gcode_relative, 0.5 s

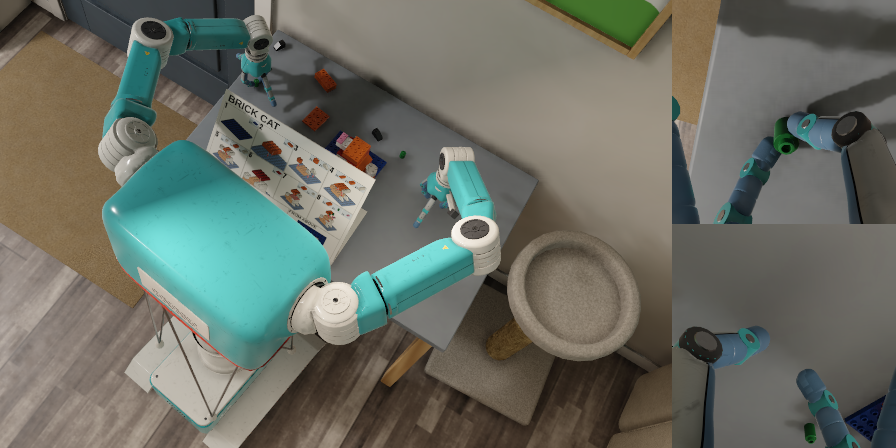R 547 -252 87, 0 -1 -100, -5 100 -1, 29, tips 0 -21 123, 96 0 109, 0 21 123, -96 0 108. L 542 356 19, 0 0 -100, 96 -29 0, 10, tips 0 13 123, 92 0 112, 0 -11 123, -93 0 111. Base. Camera -337 -390 1732, 37 16 -92, 62 -78 11

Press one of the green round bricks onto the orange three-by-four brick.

T1 G91 G1 X-0.1 Y0.0 Z-0.5 A0.0 B0.0 C0.0 S29.9
T2 G91 G1 X-4.9 Y-51.8 Z38.4 A0.0 B0.0 C-1.6 S0.0
T2 M100 (thumb) 0.0 -12.3 -12.0
T2 M100 (index) -7.6 0.0 6.2
T2 M100 (middle) 0.0 15.3 -19.3
T2 M100 (ring) 7.7 0.0 6.3
